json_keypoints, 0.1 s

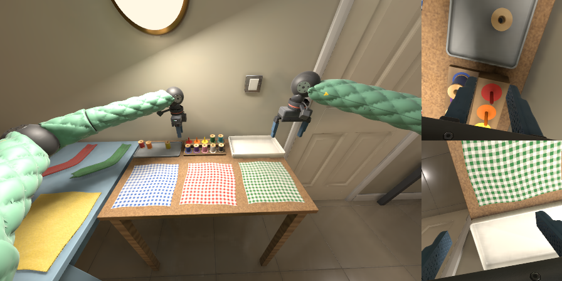R 656 -359 194, 0 0 -100, 0 100 0, 110. L 826 141 105, 0 0 -100, 100 -1 0, 40. Base. Camera 150 -6 532, 81 -3 -58, -4 -100 0
{"right": {"points": [656.2, -359.5, 314.2, 656.0, -424.4, 194.1, 656.0, -294.4, 194.3]}, "left": {"points": [825.4, 141.4, 225.0, 855.7, 140.5, 105.0, 795.5, 141.3, 104.9]}, "base": [0.0, 0.0, 0.000]}

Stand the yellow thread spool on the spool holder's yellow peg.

{"right": {"points": [656.6, -359.6, 314.3, 656.3, -424.3, 194.2, 656.2, -294.3, 194.5]}, "left": {"points": [824.8, 172.7, 220.6, 855.0, 171.8, 100.6, 794.8, 172.7, 100.6]}}
